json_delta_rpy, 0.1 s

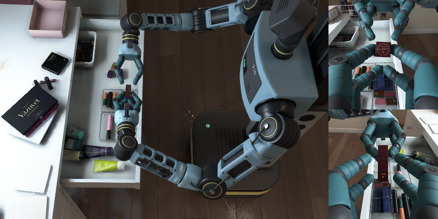R 530 -31 840, 2 94 -34, 100 0 5, 33, tips 19 -25 131, 19 24 131, -19 24 131, -19 -24 131. L 531 28 814, 2 -97 -26, -100 0 -5, 15, tips 19 16 131, 19 -15 130, -19 -6 128, -19 6 128. Camera 463 655 1978, -5 -45 -89, -100 0 5

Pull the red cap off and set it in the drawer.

{"right": {"grip": 0.30}, "left": {"grip": 0.00, "index": {"index_x": 0.0, "index_y": -1.7, "index_z": 1.7}}}
